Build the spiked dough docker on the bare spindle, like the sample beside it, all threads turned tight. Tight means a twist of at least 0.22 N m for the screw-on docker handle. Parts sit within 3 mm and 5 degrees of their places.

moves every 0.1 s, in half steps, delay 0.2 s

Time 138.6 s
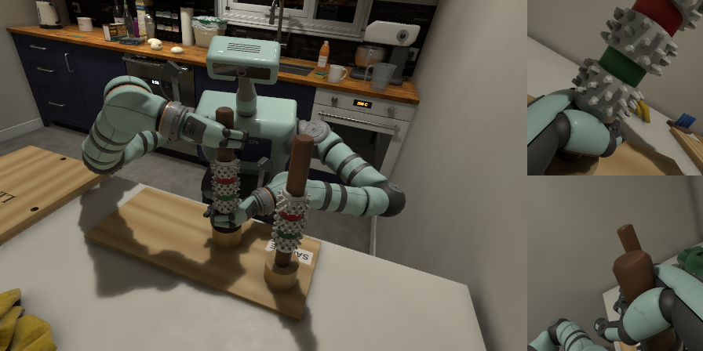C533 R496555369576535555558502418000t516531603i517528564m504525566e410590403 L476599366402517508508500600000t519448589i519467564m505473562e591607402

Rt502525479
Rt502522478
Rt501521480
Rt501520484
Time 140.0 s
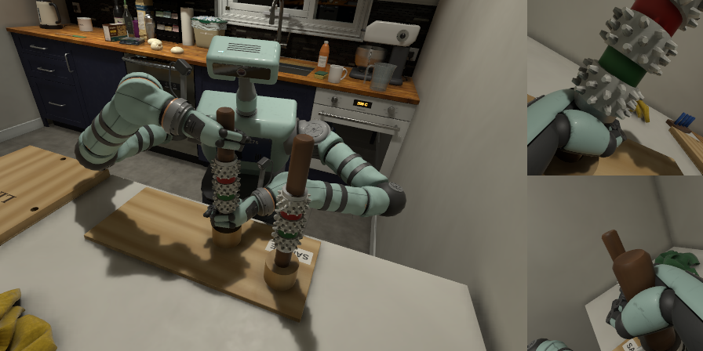C533 R498555367587535535536504407000t515549589i517530563m505525565e404587405 L476599366402517509509500600000t519448589i519467564m505473562e591607402

R499496490499548504500e496470507
R498496488499548504500e504468505
R497496490497542505500e507468504
R498496492497534505500e509470503
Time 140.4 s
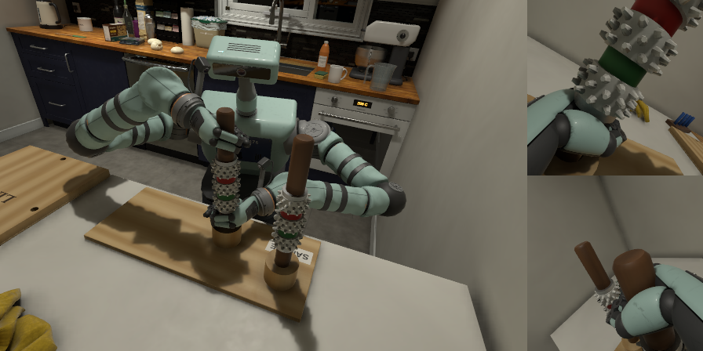C533 R499555363593536503501505400000t515549589i518530563m505525565e400580408 L476600366402516509509500600000t519448589i519467564m505474562e591607402

R496496495499526504500
R498496499499520504500
hold
R498496501
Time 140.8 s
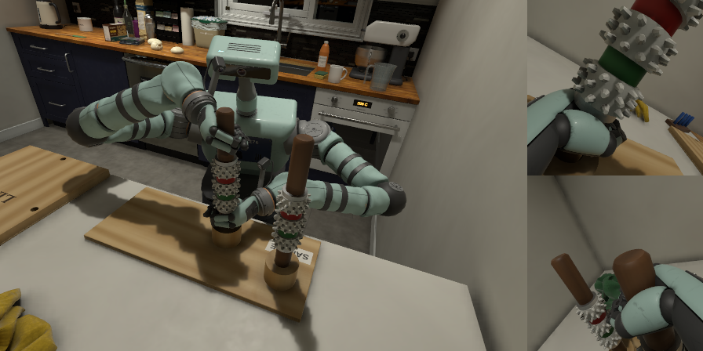C533 R498555360591537479476505403000t514549589i518530563m505525565e402574409 L476599366402516509509500600000t519448589i519467564m505474561e591607402

hold
hold
Rt502515489i499499496m500499496
Rt501505497i500500499m500500499
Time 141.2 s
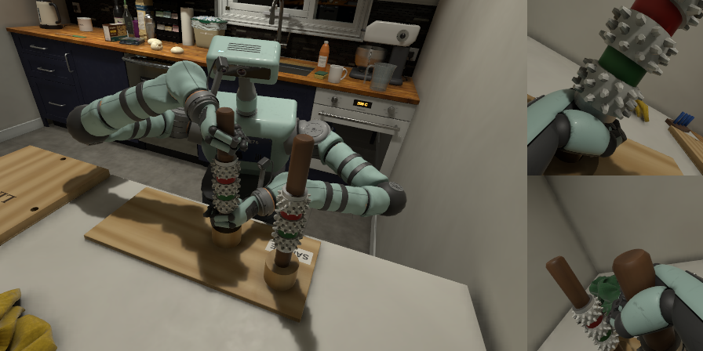C533 R498555360590537476472505404000t514549589i518530563m505525565e402573409 L476599366402517509509500600000t519448589i519467564m505474561e591607402

Rt500499500i500501500m500501500
Ri500501500m500501500
R499496502499502502500t500500499i500502501m500502501
Rt499500500m500503501
Rt498489507i500504517m499513518
Rt497470512i500530537m499536533
